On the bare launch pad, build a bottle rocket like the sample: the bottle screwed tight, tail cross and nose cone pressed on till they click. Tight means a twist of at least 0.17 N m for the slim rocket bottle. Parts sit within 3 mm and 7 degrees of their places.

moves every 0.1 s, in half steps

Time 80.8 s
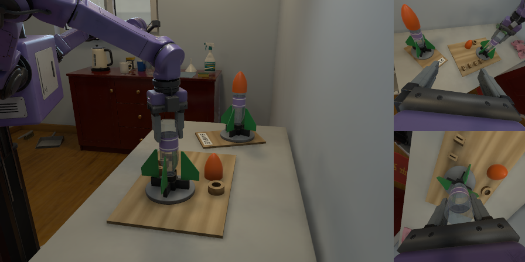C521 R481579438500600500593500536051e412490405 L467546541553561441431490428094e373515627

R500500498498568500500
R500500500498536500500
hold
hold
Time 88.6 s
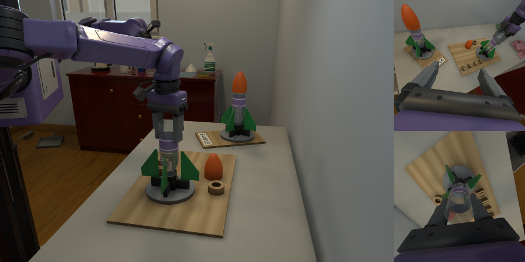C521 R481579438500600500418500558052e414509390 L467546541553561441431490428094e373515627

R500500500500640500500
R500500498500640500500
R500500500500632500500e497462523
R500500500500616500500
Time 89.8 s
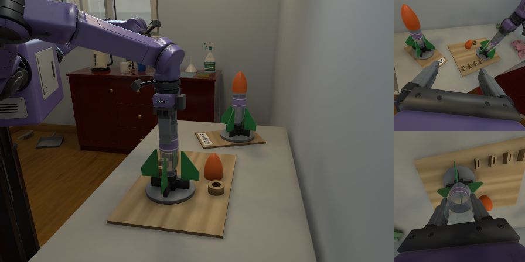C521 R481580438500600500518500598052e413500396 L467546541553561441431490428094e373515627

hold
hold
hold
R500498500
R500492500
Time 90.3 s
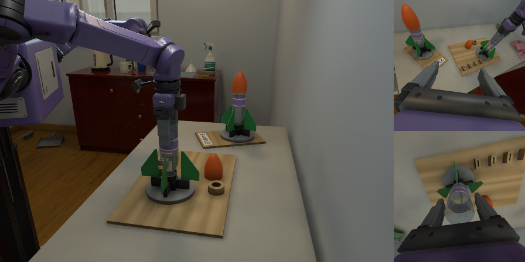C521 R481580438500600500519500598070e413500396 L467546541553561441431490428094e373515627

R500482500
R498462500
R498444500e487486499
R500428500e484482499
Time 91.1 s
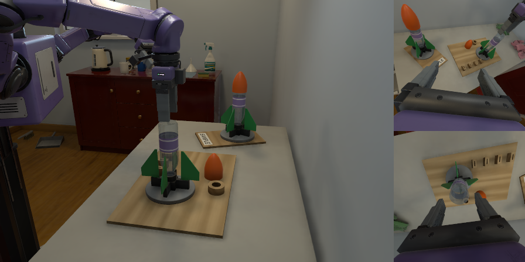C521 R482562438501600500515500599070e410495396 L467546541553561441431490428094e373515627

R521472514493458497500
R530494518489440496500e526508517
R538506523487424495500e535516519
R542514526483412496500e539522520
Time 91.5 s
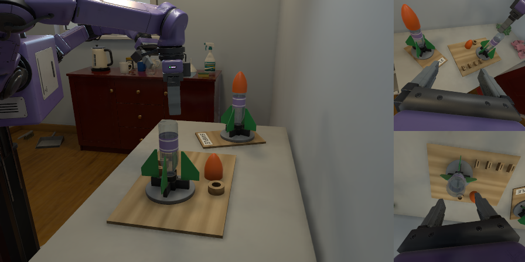C521 R486560441504600495483506598070e413495399 L467546541553561441431490428094e373515627

R545516527481404496500
R547516529479402498500
R547516529477400499500
R549516528476400501500e542522534
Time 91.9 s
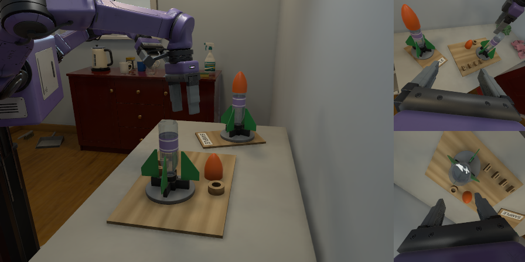C521 R494563445509599487435516574070e420498404 L467546541553561441431490428094e373515627

R547516531474400503503e542526534
R549516528473402506500e542528536
R549516530471402508500e541526538
R549518528470402511500e539526541
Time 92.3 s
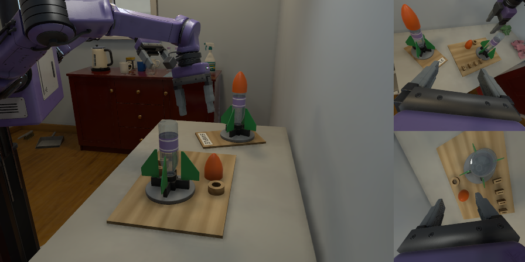C521 R502565450515596478406521527073e426502410 L467546541553561441431490428094e373515627

R547518531468402513500e538528543
R547526529466404513500
R547536529466406515500
R543558528468414515500
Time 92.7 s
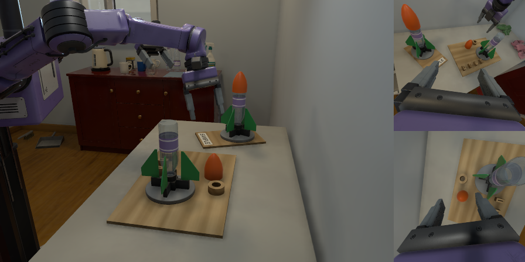C521 R509569455521593471405513473073e432507417 L467546541553561441431490428094e373515627

R538578525470426514500
R528598518476442511500e531554528
R521608512483458508500e529558522
R512602508491474506500e521554512
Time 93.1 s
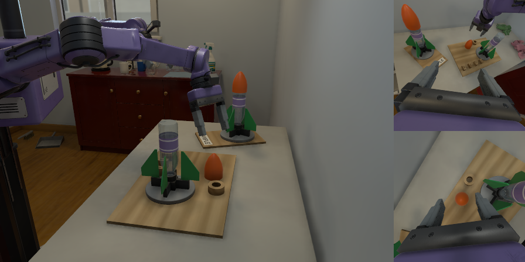C521 R514584458525591466418501443073e438514423 L467546541553561441431490428094e373515627

R507590503
R502566502498494500500
R500544500
R500524500
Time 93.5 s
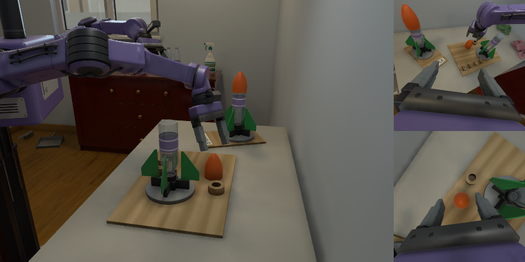C521 R514595458525590466420500440073e440520424 L467546541553561441431490428094e373515627

hold
hold
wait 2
R498508500
R498518500
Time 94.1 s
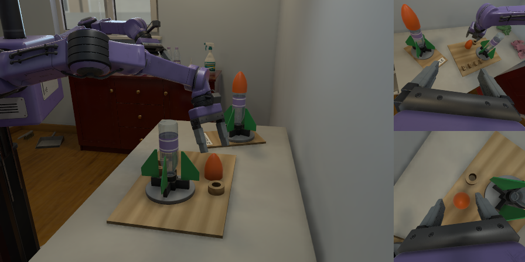C521 R515596458526590466420500440073e440521424 L467546541553561441431490428094e373515627

R498536500
R498554498
R500572498
R500582498e510544508
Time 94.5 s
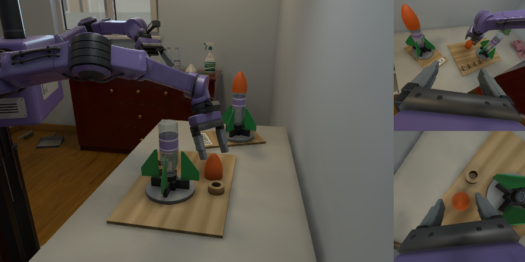C521 R514603458526590466420500440073e441524425 L467546541553561441431490428094e373515627

R500580500
R498568500
R498550500
R498536500
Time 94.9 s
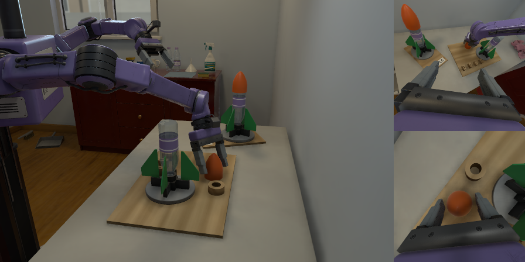C521 R514615458525590466420500440073e442530427 L467546541553561441431490428094e373515627

hold
R500510500
hold
R500502500500502500460
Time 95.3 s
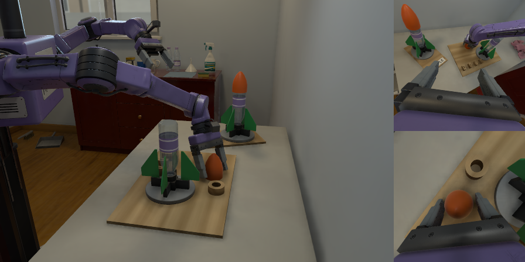C521 R514617458526590466420500440073e442531428 L467546541553561441431490428094e373515627

R500500500500502500460
R500500500500500500460
R500500500500500500490
R500500500500500500490
R500500500500500500490
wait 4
R500492500
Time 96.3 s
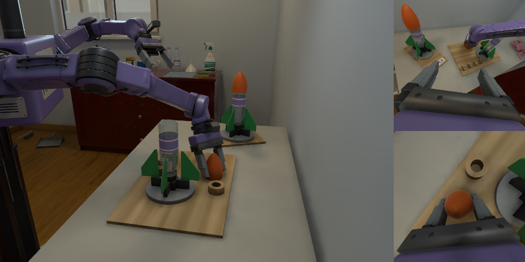C521 R514617458526590466420500440058e442531428 L467546541553561441431490428094e373515627

R500482500
R500462500
R498444500
R500418498e490462480
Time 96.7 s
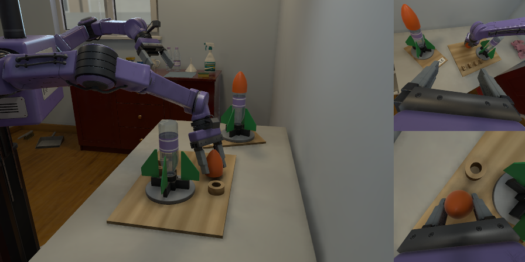C521 R514613458526590466420500440058e442529427 L467546541553561441431490428094e373515627

R498398500e487454478
R500378500e483446479
R500368500e482442483
R498362498500498500500e480440484
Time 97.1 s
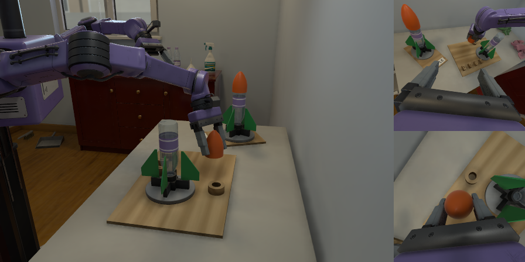C521 R514596458526590466420500440058e440521424 L467546541553561441431490428094e373515627

R492362493500496502500e477444478
R479366486500490502500
R466374476500482502500
R446388467502472502500
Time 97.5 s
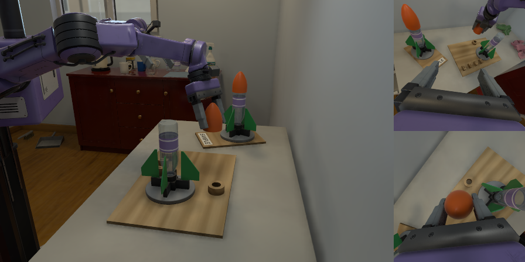C521 R512574456527591468423500437058e435511419 L467546541553561441431490428094e373515627

R431406455502464502500
R417430448500458502500e429490386
R413452445500454502500
R410468443498452502500
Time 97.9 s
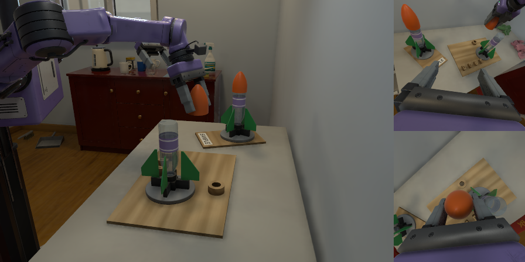C521 R500561449533591475438501422058e424508402 L467546541553561441431490428094e373515627

R413476445498452500500
R420482450498456500500
R430490458498462498500
R446506467498472500500
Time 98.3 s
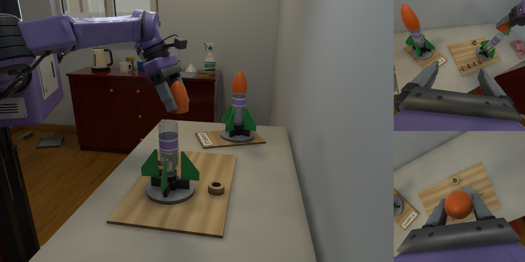C521 R487557441539591483459500409058e412514386 L467546541553561441431490428094e373515627

R462524477498480500500
R479532486500488500500
R491532494
hold
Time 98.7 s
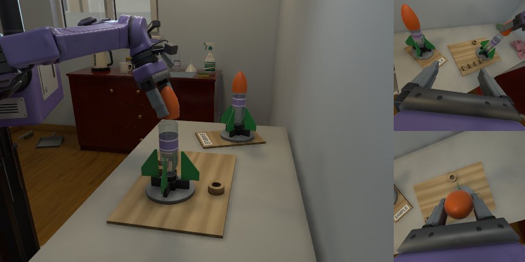C521 R483561438540590486467500405058e407519381 L467546541553561441431490428094e373515627

hold
hold
hold
R500508500
R500514500
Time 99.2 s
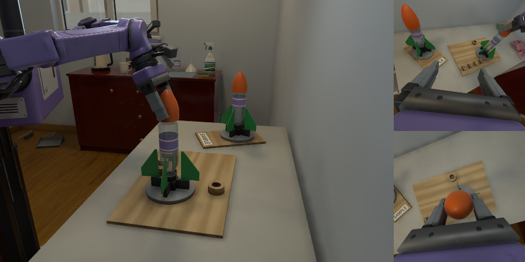C521 R483562438541590486467500405058e407519381 L467546541553561441431490428094e373515627

R500524498
R500530500
R500534500
R498534500
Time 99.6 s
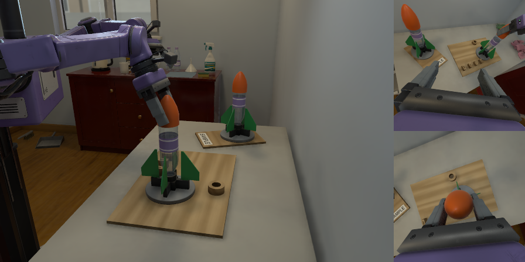C521 R483567438541590486467500405058e407521381 L467546541553561441431490428094e373515627

R500532500
R498528500
R500528500
R500534500
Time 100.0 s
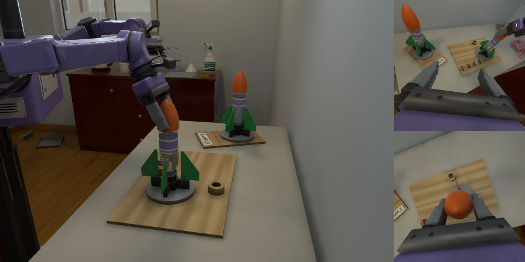C521 R482569438542590486467500405058e407521380 L466546541553560441431490428094e373515627

hold
hold
R500528500
R500522500
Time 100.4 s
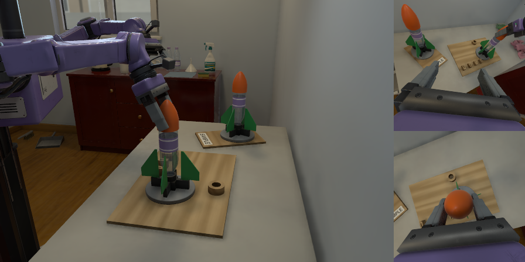C521 R482569438543589485467500405058e407522380 L466546541553560441431490428094e373515627

R500514500
R500504500
R500498500
R500494500
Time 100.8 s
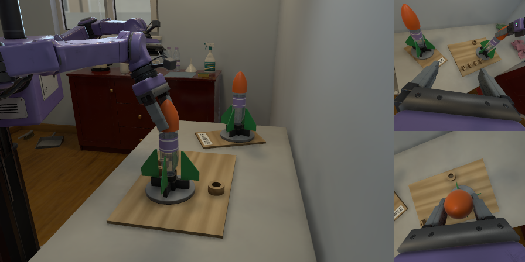C521 R482569438541590486467500405058e407521380 L467546541553561441431490428094e373515627

hold
hold
hold
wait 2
R500494500500500500526
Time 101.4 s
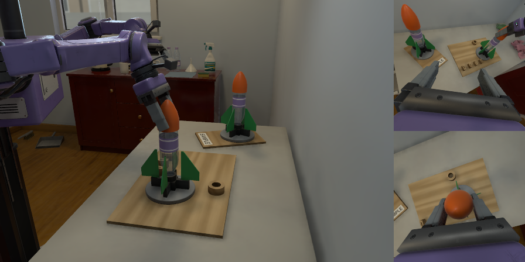C521 R483569438541590486468500405058e407521380 L467546541553561441431490428094e373515627

hold
hold
hold
R500498500
R500490500
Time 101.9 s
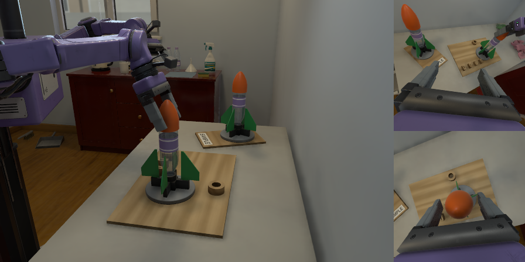C521 R483568438541590486468500405084e407521380 L467546541553561441431490428094e373515627

R498478500
R498464500e503496503
R498458500
R498458500
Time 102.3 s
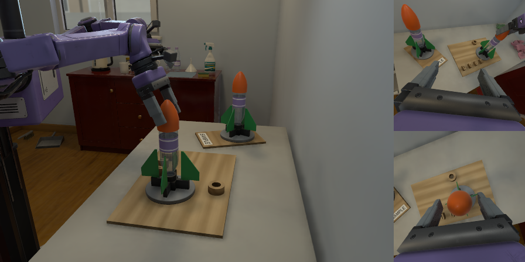C521 R482564438541590486468500405084e407520381 L467546541553561441431490428094e373515627

R496458501500500500503
R491452504
R485436505500500500505
R475420509
